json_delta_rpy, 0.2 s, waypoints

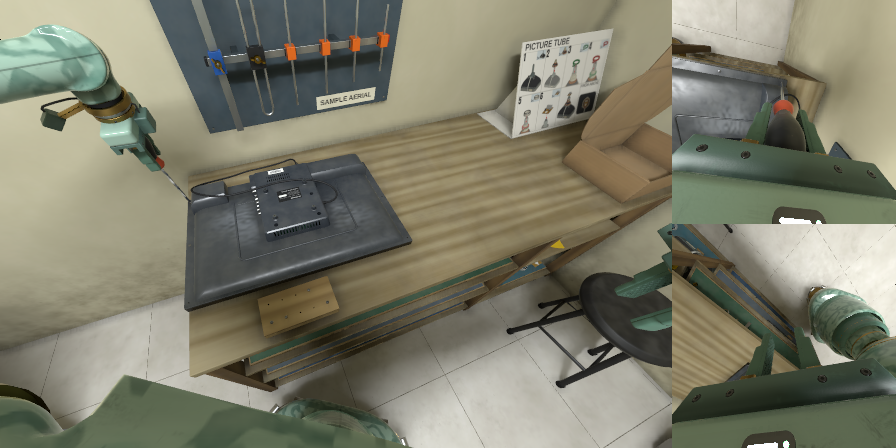R 355 -328 968, -1 1 -100, -100 0 1, 30. L 538 501 919, 15 13 -98, 85 49 20, 35. Base. Head 11 53. Camera 182 15 1265, 59 12 -80, 20 -98 0

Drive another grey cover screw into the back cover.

{"right": {"position": {"x": 0.2, "y": 0.0, "z": 0.3}, "rotation": {"roll": 0.3, "pitch": 0.0, "yaw": 0.2}}, "left": {"position": {"x": 2.0, "y": 0.4, "z": -6.0}, "rotation": {"roll": 2.3, "pitch": 1.9, "yaw": -18.0}, "grip": 0.00}, "base": {"forward": 0.0, "left": 0.1, "turn_left": 0.0}}
